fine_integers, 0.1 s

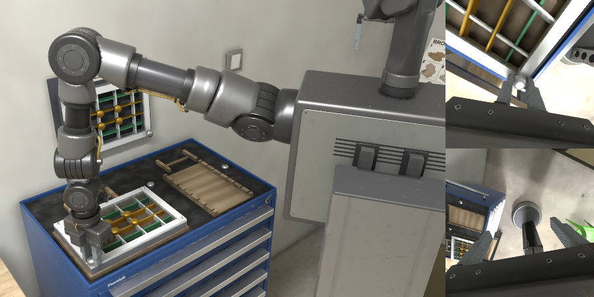R 489 13 497, 0 0 -100, 0 -100 0, 110. L -50 634 47, 1 2 -100, -22 -98 -2, 24. Base. Camera -797 114 850, 85 22 -49, 26 -96 3
48888,1274,49689,-31411,24,0,11000,-4953,63422,4707,-31038,3453,-124,2351,0,0,0

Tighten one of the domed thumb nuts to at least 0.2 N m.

48840,1198,49706,-31400,25,-1,11000,-5187,63296,4781,-29464,10344,-21,0,-7,-3,1
